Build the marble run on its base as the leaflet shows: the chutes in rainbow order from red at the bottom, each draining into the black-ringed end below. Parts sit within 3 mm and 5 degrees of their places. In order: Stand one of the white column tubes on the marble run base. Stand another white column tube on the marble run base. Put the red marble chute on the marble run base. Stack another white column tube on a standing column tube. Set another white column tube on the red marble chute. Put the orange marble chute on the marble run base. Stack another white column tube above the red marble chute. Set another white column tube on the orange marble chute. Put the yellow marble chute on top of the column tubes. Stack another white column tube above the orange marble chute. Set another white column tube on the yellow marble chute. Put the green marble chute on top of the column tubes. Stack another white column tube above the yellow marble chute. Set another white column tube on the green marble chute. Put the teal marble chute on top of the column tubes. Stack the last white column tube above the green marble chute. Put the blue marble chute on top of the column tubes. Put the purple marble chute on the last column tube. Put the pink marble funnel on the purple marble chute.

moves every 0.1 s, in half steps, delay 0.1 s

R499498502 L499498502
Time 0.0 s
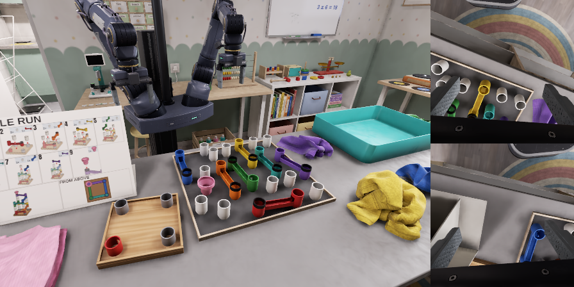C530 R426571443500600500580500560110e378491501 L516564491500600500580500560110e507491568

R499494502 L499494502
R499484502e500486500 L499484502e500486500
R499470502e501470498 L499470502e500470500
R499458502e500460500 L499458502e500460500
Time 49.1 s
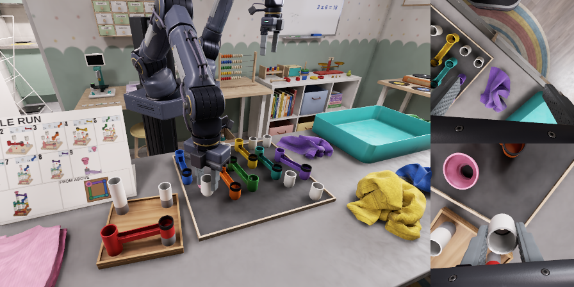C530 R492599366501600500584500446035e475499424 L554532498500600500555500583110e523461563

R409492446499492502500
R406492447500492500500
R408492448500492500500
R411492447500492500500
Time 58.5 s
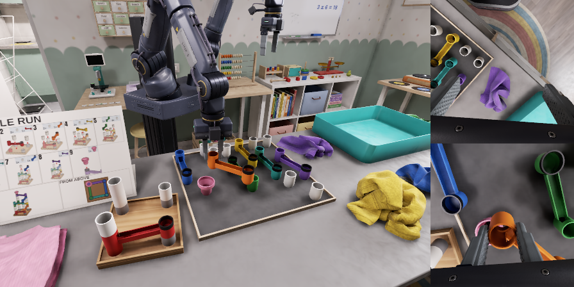C530 R497599401501600500598499520034e470482435 L554532498500600500555500583110e523461563

R488498468500464500500
R488498468500464500500
R489498466500464500500
R489498466500464500500
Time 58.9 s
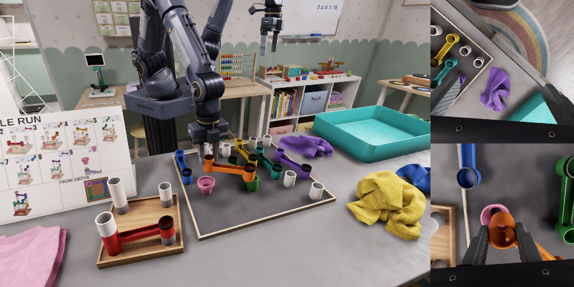C530 R494598394500600500589500546034e466483431 L554532498500600500555500583110e523461563

R488498468500464500500
R486498467500462500500
R489498466500464500500
R491498467500464500500
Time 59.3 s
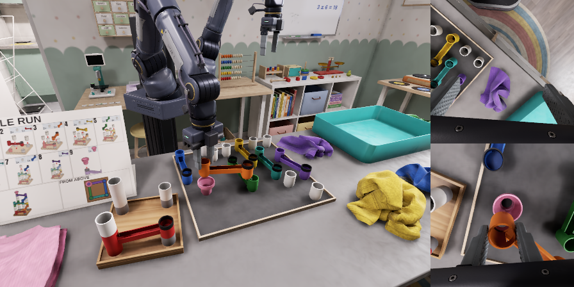C530 R490597387500600500572500569034e461485427 L554532498500600500555500583110e523461563

R488498468498464499500
R488498468498464499500
R489496466500464500500
R489498466499464502500
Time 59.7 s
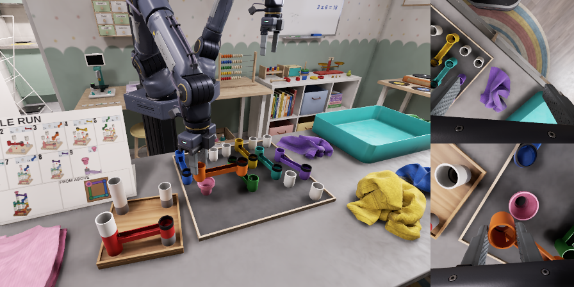C530 R487596381501600500550500586034e457487424 L554532498500600500555500583110e523461562

R488498468499464502500
R488498468500462500500
R488498468500464500500
R489498466500464500500
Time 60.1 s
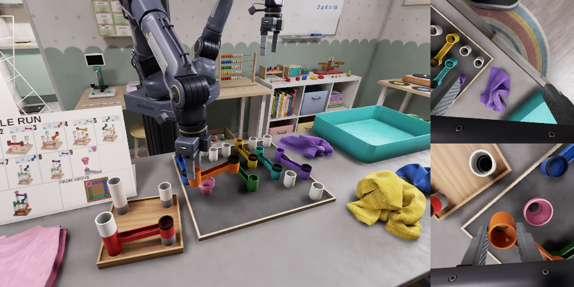C530 R484595374500600500524500597034e454490421 L554532498500600500555500583110e523461562

R489498466500464500500
R490498469500464500500
R489496466500462500500
R489496466500464500500
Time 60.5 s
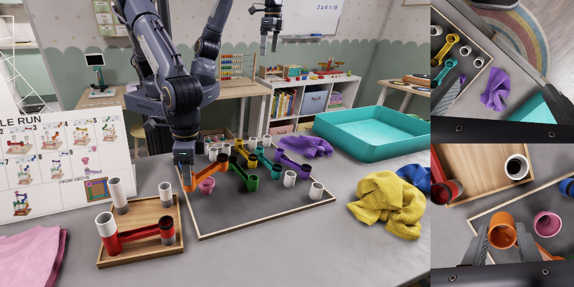C530 R481594367500600500497500600034e450493418 L554532498500600500555500583110e523461562

R488498468500464500500
R488498468500464500500
R489498466500464500500
R489498466500464500500
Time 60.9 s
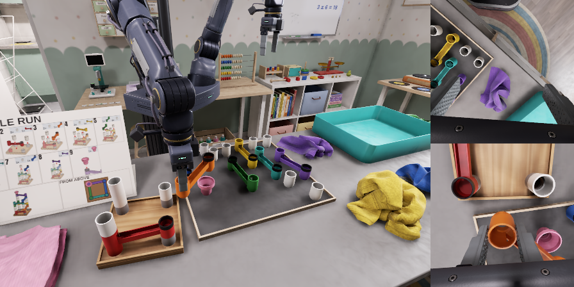C530 R478593361500600500469500595034e447496415 L554532498500600500555500583110e523461562

R491498467500464500500
R488498468500464500500
R489498466500462500500
R489498466500464500500
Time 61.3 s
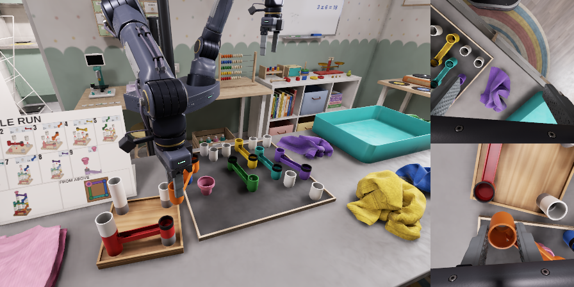C530 R475592354500600500444500583034e445501412 L554532498500600500555500583110e523461563

R489498466500464500500
R489498466498464499500
R491500467498466499500
R493508472499476502500
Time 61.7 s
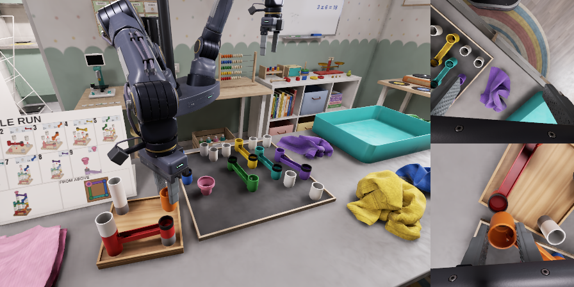C530 R471591347500600500423500564034e443506409 L554532498500600500555500583110e523461563

R497516480499484502500
R500512487500492500500
hold
hold
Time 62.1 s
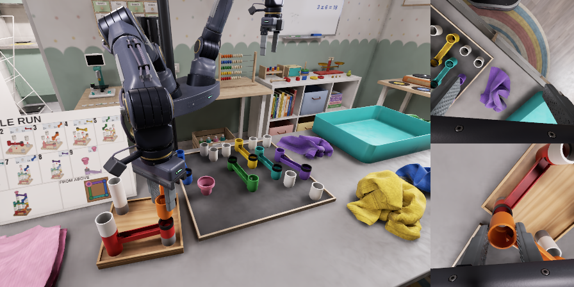C530 R470593344500600500415500553034e443510408 L554532498500600500555500583110e523461563

hold
R504516495
R502530494
R502530494
